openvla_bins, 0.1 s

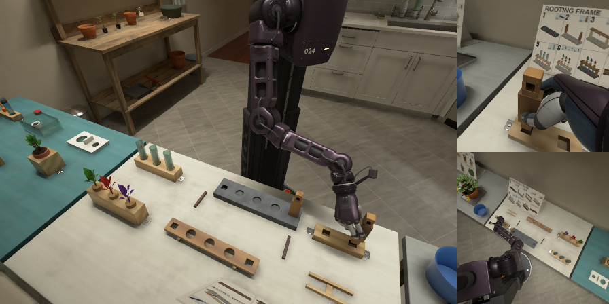R 385 228 681, 52 79 33, -46 58 -67, 16, tips 13 26 104, 20 54 105, 6 54 105, -8 33 50, -18 33 45. Base. Camera 724, 0 -75 -66

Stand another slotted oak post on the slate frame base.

128 127 128 128 128 128 2 128 128 128 128 128 128 128 128 128 128 128 127 128 128 128 128 128 128
